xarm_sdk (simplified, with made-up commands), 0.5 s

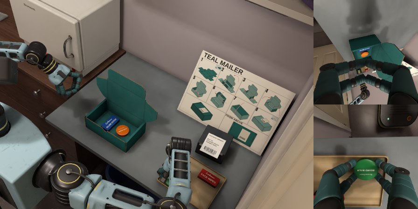R 414 -391 21, 0 0 -100, 1 100 0, 38, tips 18 -27 130, 19 27 131, -19 27 131, -19 -27 131. L 442 104 168, 28 -58 -77, 94 0 34, 0, tips 19 6 108, 19 -7 109, -19 -7 109, -19 6 108. Base. Camera -191 -603 1139, 59 32 -74, 55 -83 9
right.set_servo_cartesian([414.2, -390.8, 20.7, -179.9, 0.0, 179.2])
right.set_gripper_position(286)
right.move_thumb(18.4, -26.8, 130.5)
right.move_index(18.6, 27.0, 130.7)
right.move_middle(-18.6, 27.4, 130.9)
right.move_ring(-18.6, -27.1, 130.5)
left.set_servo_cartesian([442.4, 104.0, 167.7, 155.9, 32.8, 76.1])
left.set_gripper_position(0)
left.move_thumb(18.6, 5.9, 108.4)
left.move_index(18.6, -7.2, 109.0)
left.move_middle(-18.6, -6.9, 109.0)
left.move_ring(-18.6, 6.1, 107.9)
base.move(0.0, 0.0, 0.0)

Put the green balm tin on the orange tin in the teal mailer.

right.set_servo_cartesian([421.2, -366.9, 75.1, -179.8, 0.0, 179.2])
right.set_gripper_position(172)
right.move_thumb(18.2, -15.8, 127.2)
right.move_index(18.6, 8.4, 124.9)
right.move_middle(-18.6, 8.8, 125.1)
right.move_ring(-18.6, -8.3, 124.7)
left.set_servo_cartesian([442.2, 103.9, 167.8, 155.9, 32.7, 76.1])
left.move_thumb(18.6, 5.2, 107.8)
left.move_index(18.6, -5.4, 107.7)
left.move_middle(-18.6, -5.4, 108.1)
left.move_ring(-18.6, 4.3, 106.9)
